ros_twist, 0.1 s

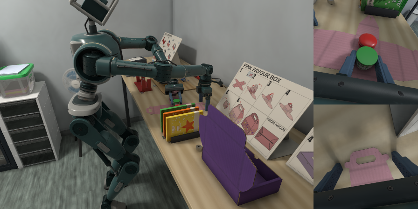R 608 -109 13, 1 -1 -100, 0 -100 1, 110. L 453 -78 24, 1 -87 -50, -100 0 -1, 40. Base. Camera 249 -1180 588, 7 89 -46, 99 -10 -4

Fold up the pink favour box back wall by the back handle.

right_twist: {linear: {x: 0.000, y: 0.000, z: 0.000}, angular: {x: 0.00, y: 0.00, z: 0.00}}
right_gripper: {position: 0.106}
left_twist: {linear: {x: 0.000, y: 0.000, z: 0.000}, angular: {x: 0.00, y: 0.00, z: 0.00}}
left_gripper: {position: 0.032}
cmd_vel: {linear: {x: 0.000, y: 0.000}, angular: {z: 0.00}}
